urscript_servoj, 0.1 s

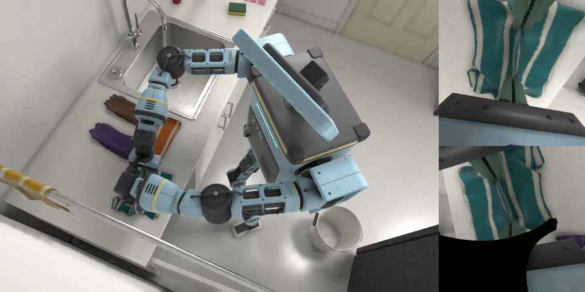R joints 90 27 -101 87 83 -60 6, 517 -85 951, 17 23 -96, 82 -57 1, 3. L joints 92 -7 -110 33 107 -75 -86, 568 1 947, -2 -5 -100, -82 57 -1, 3. Torso joints 521. Base. Camera 469 400 2173, -21 -38 -90, -94 33 7
servoj([1.5794, 0.4743, -1.7598, 1.5115, 1.4496, -1.0400, 0.1063]) # right
rq_move(247) # right
servoj([1.5975, -0.1301, -1.9224, 0.5795, 1.8720, -1.3033, -1.4949]) # left
rq_move(248) # left
set_torso([0.521])
set_base([0.000, 0.000, 0.0000])

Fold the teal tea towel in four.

servoj([1.5950, 0.4815, -1.7493, 1.5283, 1.4605, -1.0595, 0.1116]) # right
rq_move(255) # right
servoj([1.6168, -0.1205, -1.9115, 0.6013, 1.8716, -1.3196, -1.4844]) # left
rq_move(255) # left
set_base([0.000, 0.000, -0.0002])
